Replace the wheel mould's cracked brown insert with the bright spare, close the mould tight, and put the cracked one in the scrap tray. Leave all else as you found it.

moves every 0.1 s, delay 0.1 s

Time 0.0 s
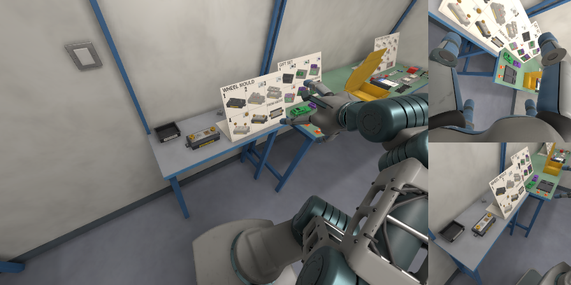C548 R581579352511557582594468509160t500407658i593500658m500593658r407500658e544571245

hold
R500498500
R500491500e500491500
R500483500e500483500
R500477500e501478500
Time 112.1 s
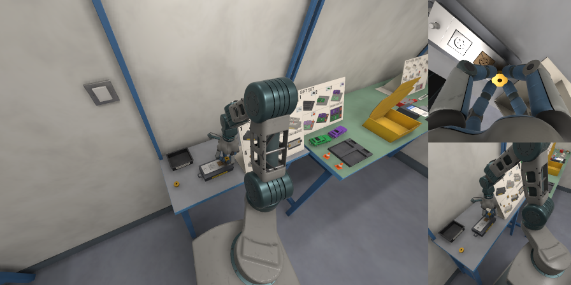C548 R519675378501600500581500558021t500480657i520500656m500521657r479500657e536556332

R501499500500440500500
R500499501500440500500
R500499501500439500500e509503500
R500500500500439500500
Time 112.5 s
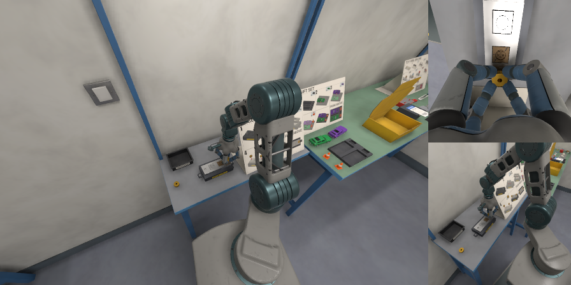C548 R519675378501600500506500600021t500480657i520500656m500521657r480500657e539557332

R500500500499440500500
R500500501499440500500
R500500501500439500500
R500499500500439500500
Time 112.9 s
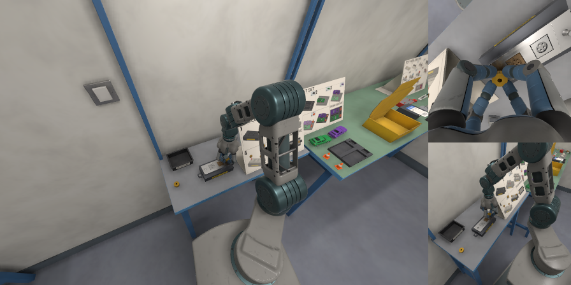C548 R519675378500600500426500567021t500480657i520500656m500521657r480500656e541558332

R500499500500439500500
R500498500500440500500
R500498500500440500500
R500498500500439500500
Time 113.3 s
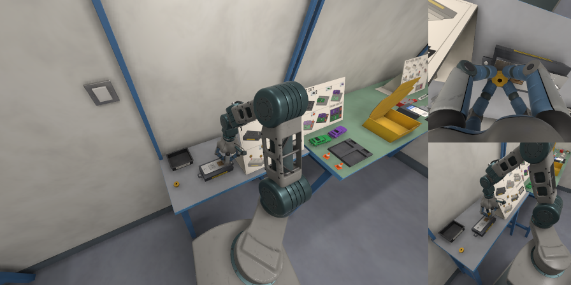C548 R519675378500600500401500485021t500480657i520500656m500521657r480500656e542559332

R500499500500439500500
R500499500500444500500
R500499500500464500500
hold
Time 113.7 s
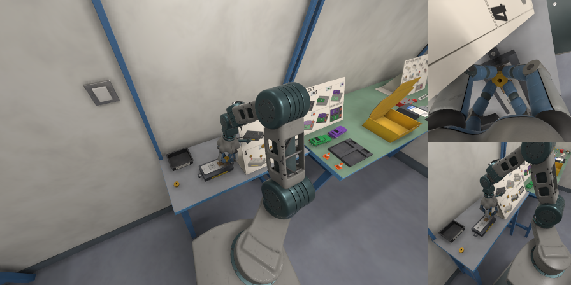C548 R519674378500600500438500421021t500480657i520500656m500521657r480500656e543559331

hold
Rt500511495i484500492m500482491r516500492
Rt500508496i487500494m500485493r513500494
R500498500
R500496500t500509496
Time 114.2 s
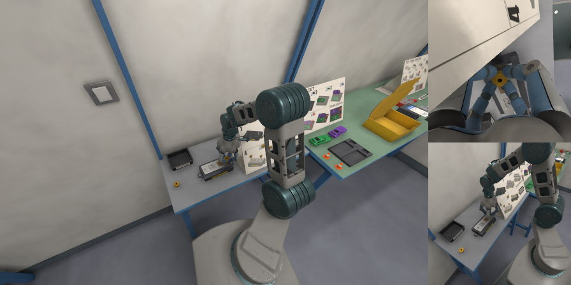C548 R519674378500600500439500421022t500480657i520500657m500521657r479500657e543559331

R499493499
R498489499
R491489496500504500500i486500493m500484492r514500493
R481492491500510500500t500511495i484500492m500482491r517500492
